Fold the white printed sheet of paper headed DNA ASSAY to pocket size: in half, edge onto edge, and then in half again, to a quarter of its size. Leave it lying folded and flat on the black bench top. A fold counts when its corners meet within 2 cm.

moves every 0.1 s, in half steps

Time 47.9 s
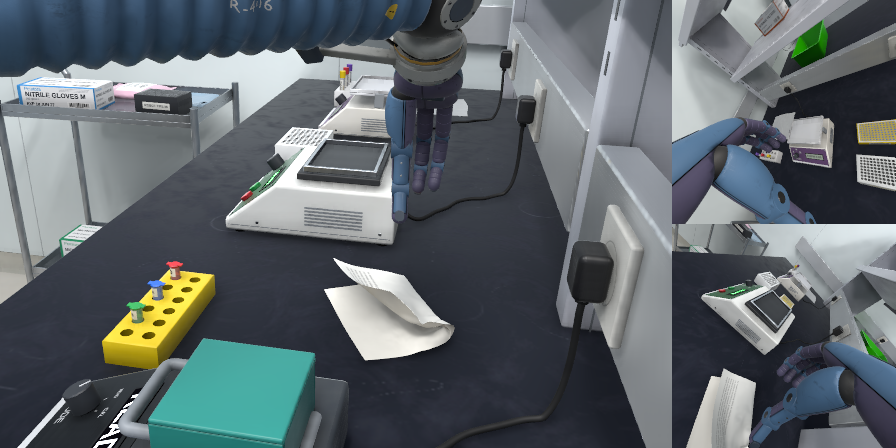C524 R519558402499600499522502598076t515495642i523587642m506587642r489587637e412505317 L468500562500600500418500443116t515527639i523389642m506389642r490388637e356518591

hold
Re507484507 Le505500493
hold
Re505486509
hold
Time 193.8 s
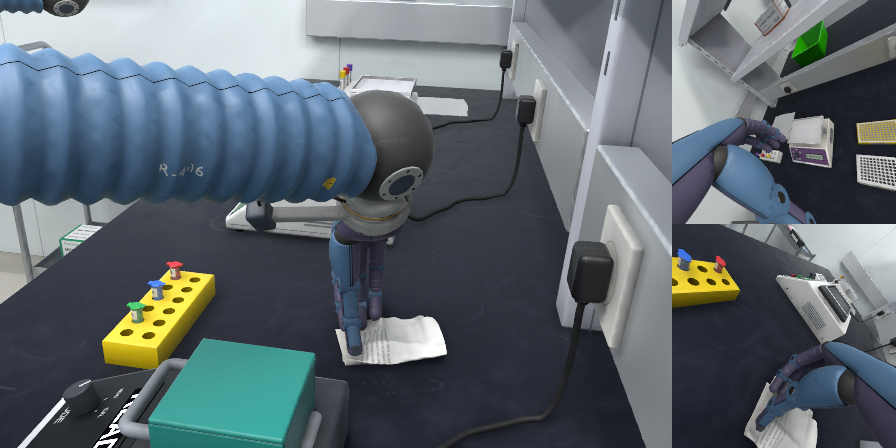C524 R506590388504600493497508600029t516512644i523554641m506557641r489571638e404511310 L468500562500600500418500443116t515527639i523389642m506389642r490388637e357520590

Rt501507500
hold
hold
Rt501504500
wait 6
R497506500
R497504500
hold
hold
Rt501504500
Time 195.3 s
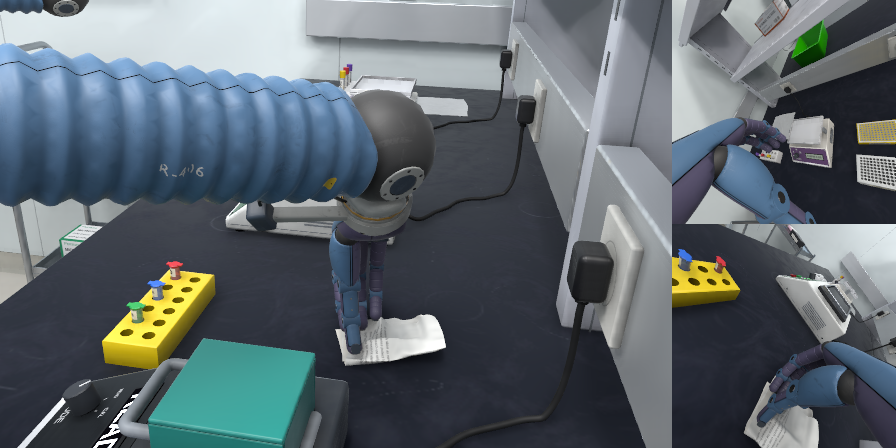C524 R506590388504600493496508600026t516515644i523555641m506558642r489571638e404511310 L468500562500600500418500443116t515527639i523389642m506389642r490388637e357520590

hold
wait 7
R496504498503500500500
R496504498506500500500
hold
hold
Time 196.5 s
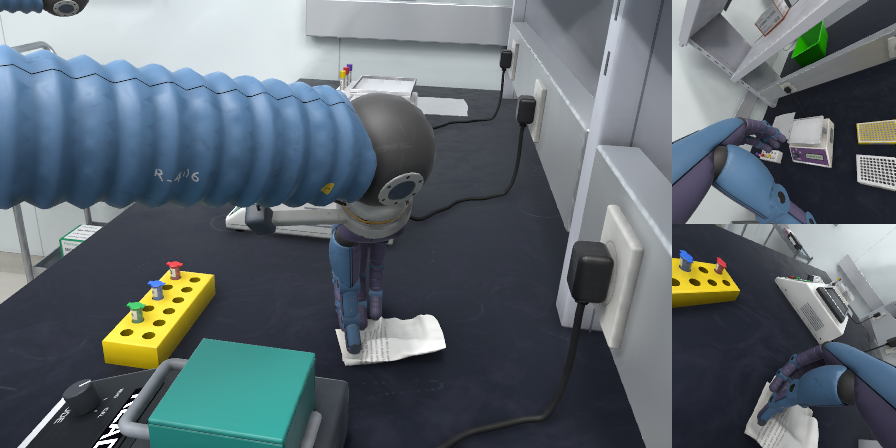C524 R506590388504600495497506600025t516517644i523556642m506558642r489571638e403511310 L468500562500600500418500443116t515527639i523389642m506389642r490388637e357520590

hold
Rt501506500
hold
hold
hold
hold
hold
hold
hold
hold
R496502501500500500500
R497500503
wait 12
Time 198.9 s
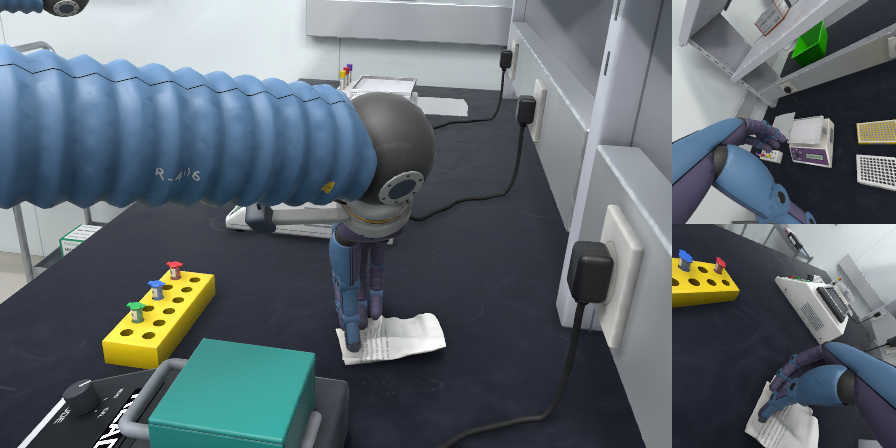C524 R506590388504600494497506600022t517520645i523556642m506558642r489571638e403511310 L468500562500600500418500443116t515527639i523389642m506389642r490388637e357520590

R497502500503500500500
R496502498506500500500
R496504498506500500500
hold
hold
R497504503t502507500
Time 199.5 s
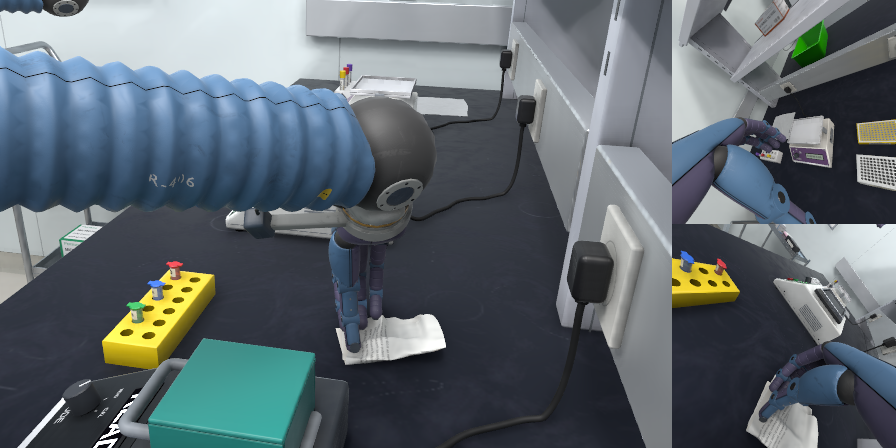C524 R506589387504600497497503600021t517521644i523556642m506558642r489571638e403511309 L468500562500600500418500443116t515527639i523389642m506389642r490388637e357520590

hold
hold
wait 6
R497498503
R496492501
R496486501
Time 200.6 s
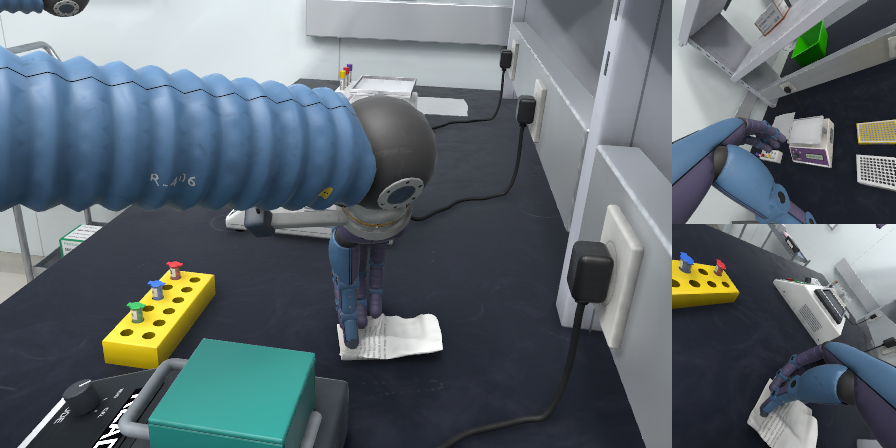C524 R506589387504600497497503600015t518527644i523556642m506558642r489571638e403511309 L469500562500600500418500443116t515527639i523389642m506389642r490388637e357520590

R496482501
hold
R497492500
hold
hold
R499484499t496497500i500502500r500489500
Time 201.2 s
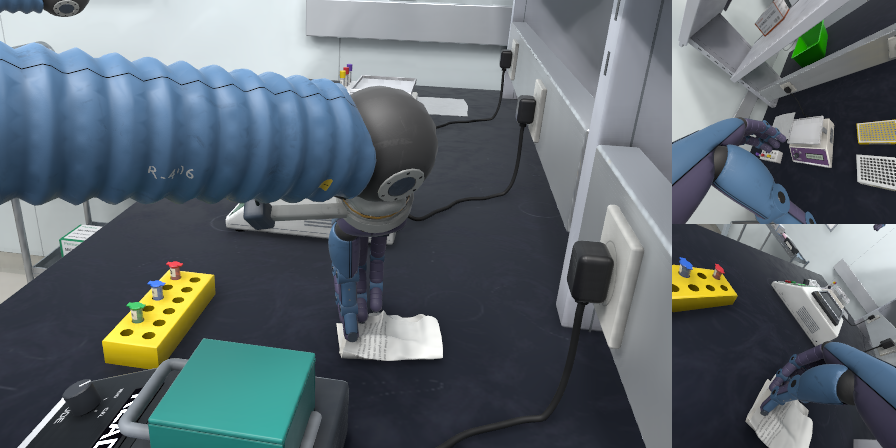C524 R506587387504600498497502600014t518528644i523556642m506558642r489571638e402511309 L468500562500600500418500443116t515527639i523389642m506389642r490388637e357520590

R496472496t496494500i500506500m500503500r500491500
R497466494t497491500i500509500m500507500r500497500
R497466494t499489500i500510500m500510500r500506500
R499466493497500500500t500489499i500511500m500510500r500509500
R497468494t500491499i500508500m500508500r500508500
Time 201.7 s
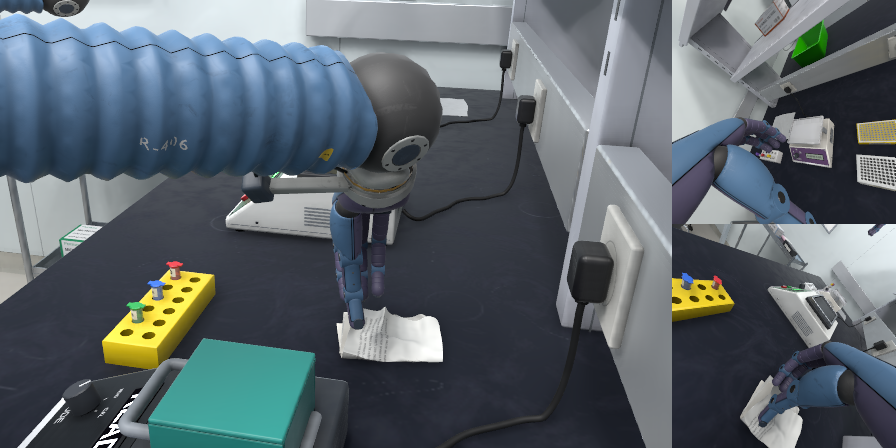C524 R506581386504600497497503600035t514517645i523566642m506567642r489568638e401510308 L468500562500600500418500443116t515527639i523389642m506389642r490388637e357520590

R497478497
hold
Rt500498500
hold
R500496500t500502500i500499500m500498500r500498500
R510500502500504500500t500504501m500499500r500497500
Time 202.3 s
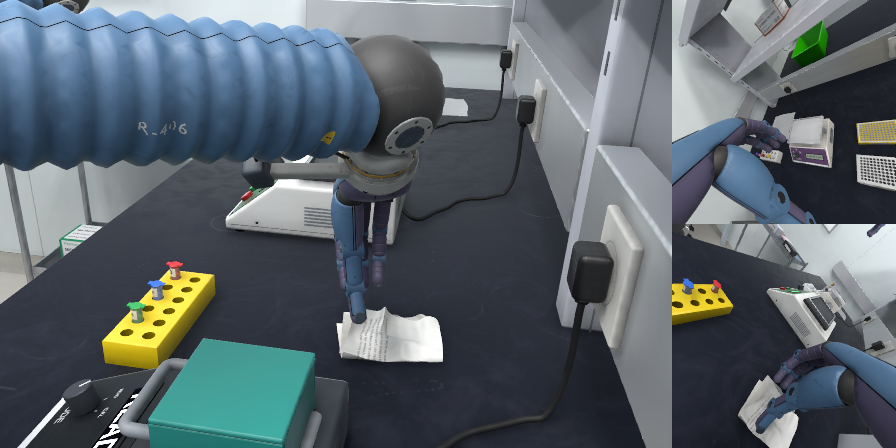C524 R506578385504600496497504600047t515510644i523572642m506573642r489573638e401509308 L468500562500600500418500443116t515527639i523389642m506389642r490388637e357520590

R520502501501508501500t501515502i500493499m500496499
R525504501500510503500t500501500i500501500m500499500
R527504500499510501500t500496499i500500501
R515502502i500502501
R503496500500502500500
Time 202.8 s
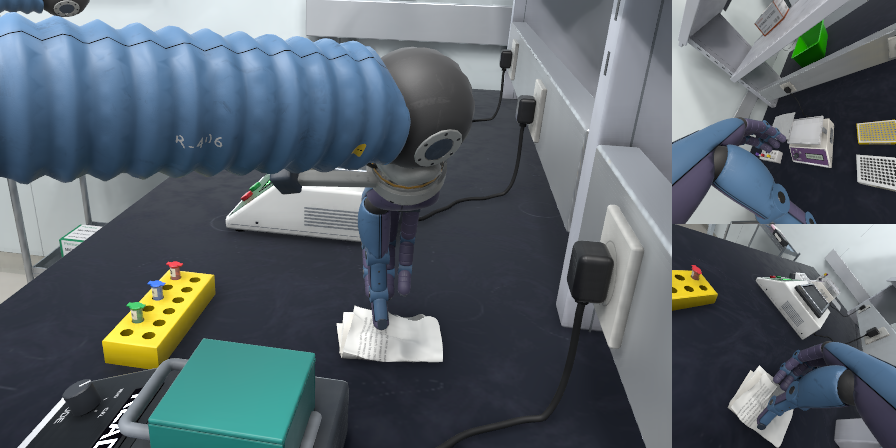C524 R512580385502600496504504600043t515513644i523571642m506571642r489571638e405511311 L469500562500600500418500443116t515527639i523389642m506389642r490388637e357520590

hold
hold
R496506501
R496516501
R496518501
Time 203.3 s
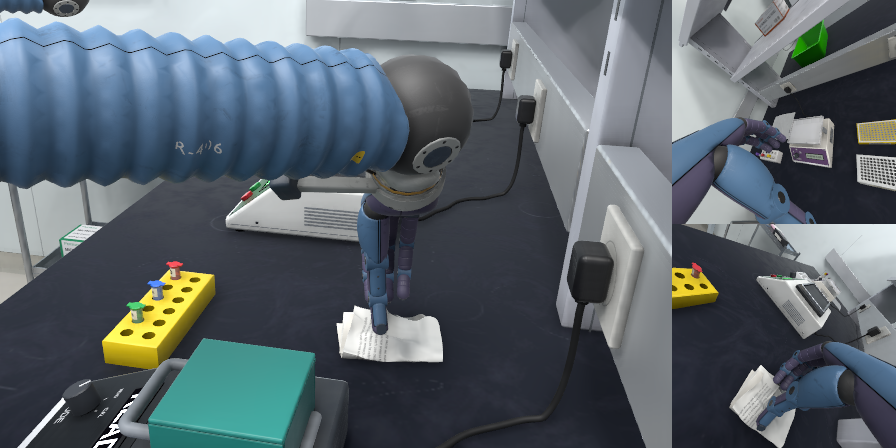C524 R512582385502600496504504600043t515512644i523571642m506571642r489571638e405511311 L468500562500600500418500443116t515527639i523389642m506389642r490388637e357520590

R496516501
R494514503
R494512503
R494510503
R494510503
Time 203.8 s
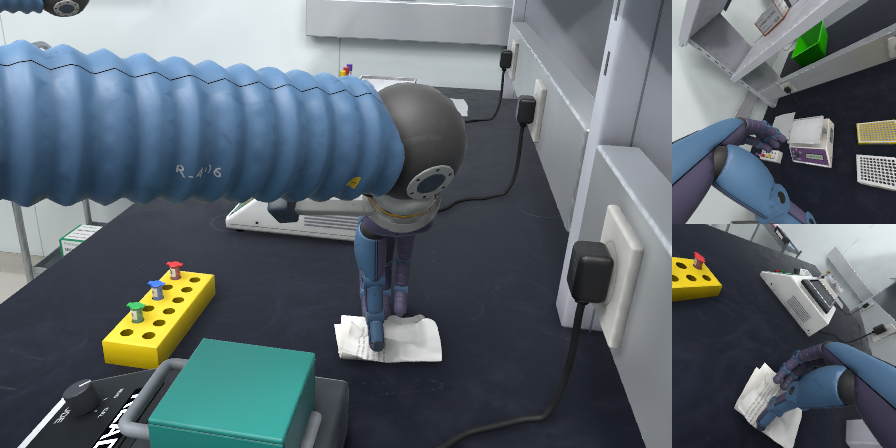C524 R512587386502600496504504600043t515512644i523571642m506571642r489571638e405512311 L468500562500600500418500443116t515527639i523389642m506389642r490388637e357520590

R494510503
R494508503
R493508501
R493508501
R494506500
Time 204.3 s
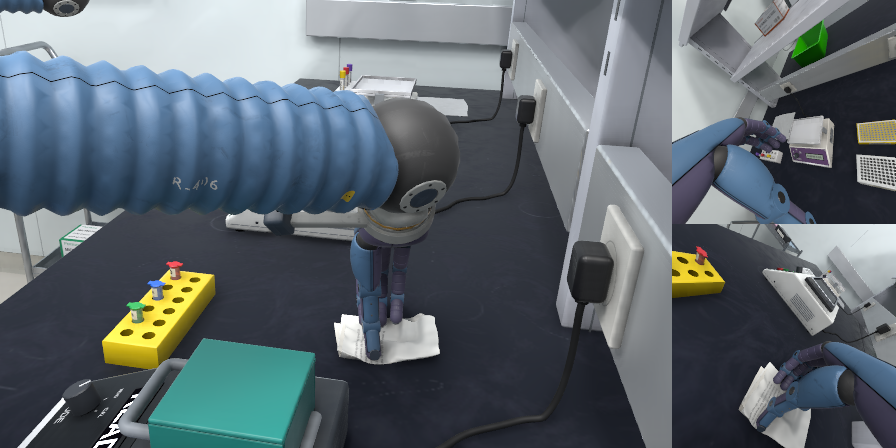C524 R511589386502600496504504600044t514512644i523570642m506570642r489571638e405512311 L468500562500600500418500443116t515527639i523389642m506389642r490388637e357520590

Rt501501500
hold
hold
Rt502505500i500496500m500496500r500496500
hold
hold
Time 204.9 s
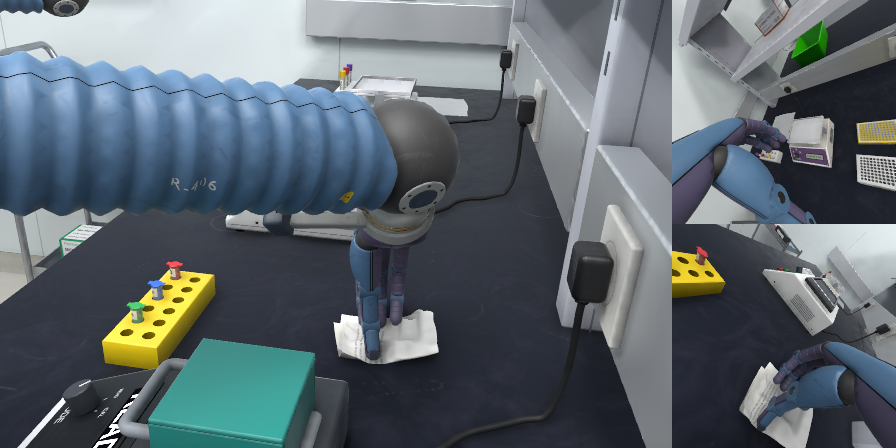C524 R511589386502600497504503600041t514513644i523570642m506568642r489568638e405512311 L468500562500600500418500443116t515527639i523389642m506389642r490388637e357520590

hold
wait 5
R496504501500500503500
R497502500
R497502500500500503500
hold
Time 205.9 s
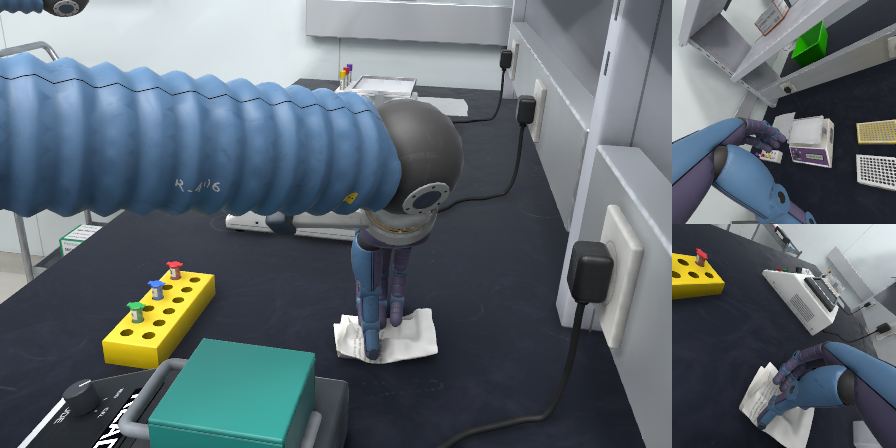C524 R511589386500600497504503600039t515514644i523569642m506567642r489567638e405512311 L468500562500600500418500443116t515527639i523389642m506389642r490388637e357520590

hold
Rt502506500i500494500m500498500r500498500
hold
hold
hold
Rt501504500
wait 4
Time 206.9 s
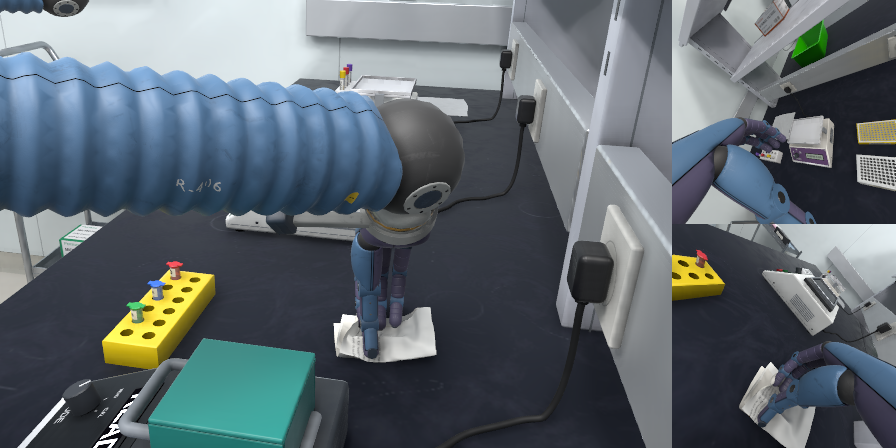C524 R511589386500600497504503600034t515516644i523565643m506565642r489565638e405512311 L468500562500600500418500443116t515527639i523389642m506389642r490388637e357520590

Rt500494500i500510500m500509501r500509500
hold
Rm500507500
hold
Ri500503500
R497502500
hold
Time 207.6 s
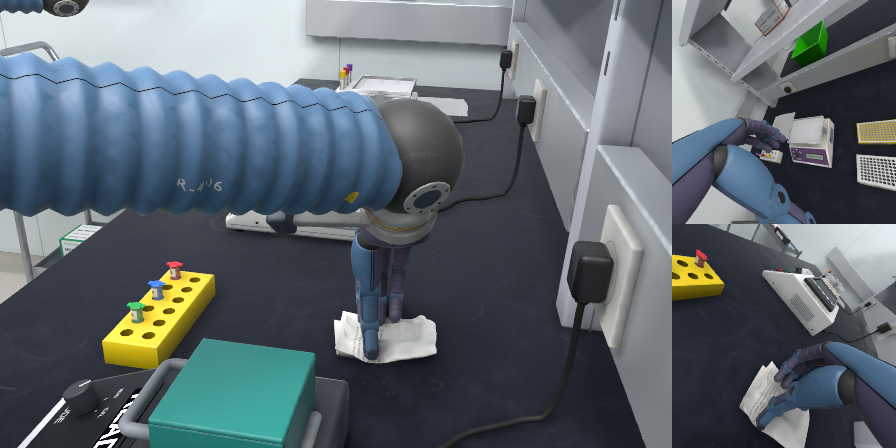C524 R511589386500600497504503600046t515513645i523574642m506573642r489574638e405513311 L468500562500600500418500443116t515527639i523389642m506389642r490388637e357520590

hold
hold
R497492500
R499482499
R499472499
R499466499
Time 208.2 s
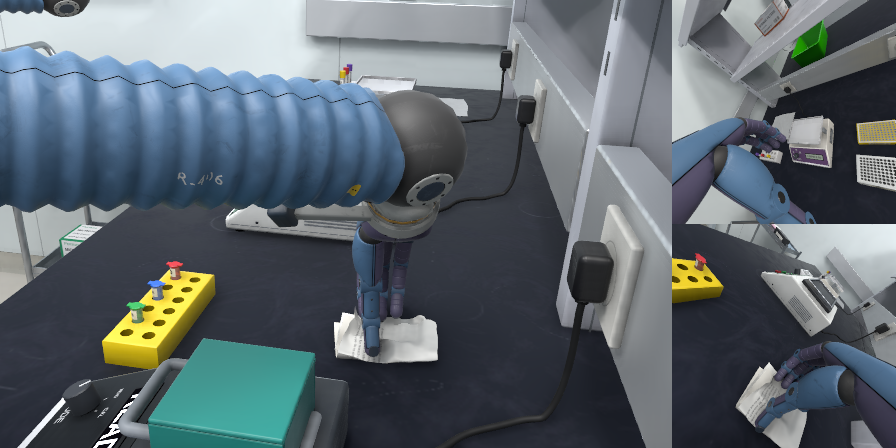C524 R511587386500600497504503600049t515510644i523575642m506574642r489574638e405512311 L469500561500600500418500443116t515527639i523389642m506389642r490388637e357520590

R501462499
R503462497
R504462496
R504464496
R501474499
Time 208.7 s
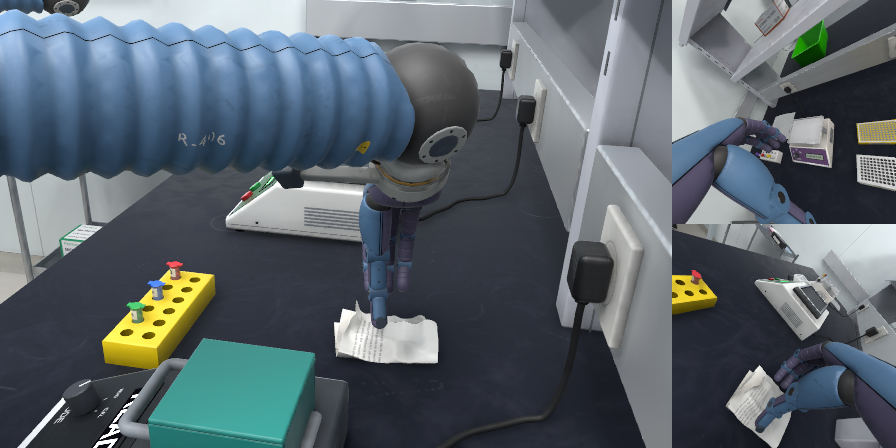C524 R512578385500600497504503600049t515510644i523575642m506574642r489574638e405511311 L468500562500600500418500443116t515527639i523389642m506389642r490388637e357520590

hold
hold
hold
R500496500500486500500t499495499i500502500m500504500r500504500
R503498503500470500500
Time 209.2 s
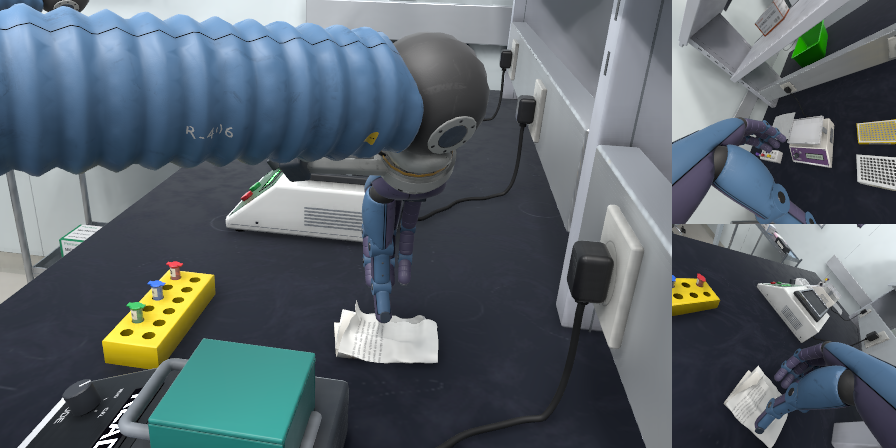C524 R513577385500600497497503600053t515508644i523576642m506576642r489576638e406512312 L468500562500600500418500443116t515527639i523389642m506389642r490388637e357520590

R505498506500464500500
R504498504500464500500
R504498504500464500500t500499500e537510534
R503496503500464500500
R506494503500464500500
